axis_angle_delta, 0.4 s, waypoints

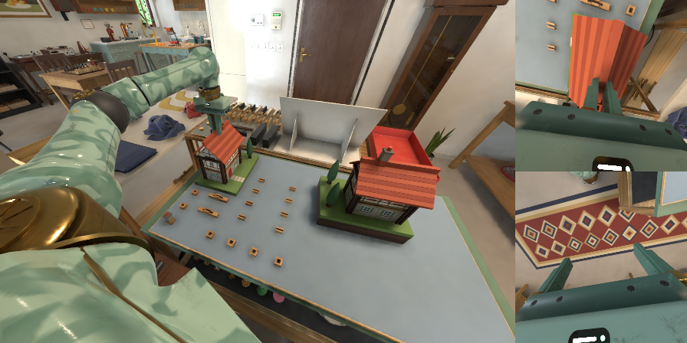R 229 -489 243, 1 -1 -100, 95 33 0, 110. L 488 534 223, 0 -1 -100, -34 94 -1, 11. Base. Head 39 42. Camera 140 53 536, 58 47 -67, 63 -77 0

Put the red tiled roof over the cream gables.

right position: 0.0 0.0 0.0
left position: 0.0 -0.1 -1.2; rotation: -0.32 -0.75 -0.59 0.1; gripper: 0.0
base: 0.0 0.0 0.0
